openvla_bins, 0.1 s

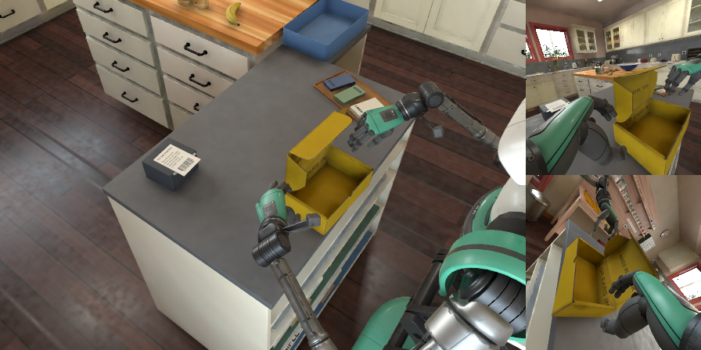R 283 -84 1241, -36 53 77, -87 10 -47, 46, tips 15 16 125, 24 78 126, 6 77 126, -10 40 66, -21 39 60. L 71 72 1097, 42 9 90, 39 88 -27, 56, tips 15 -12 124, 24 -82 125, 7 -82 125, -10 -40 66, -22 -39 60. Base. Camera 1871, 0 -65 -76

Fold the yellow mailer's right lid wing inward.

135 117 134 121 123 135 123 128 128 128 128 128 128 128 128 128 128 128 128 128 128 128 131 130 127 126 121 141 147 128 128 128 128 128 128 128 128 128 128 128 128 128 128 128 128 128 128
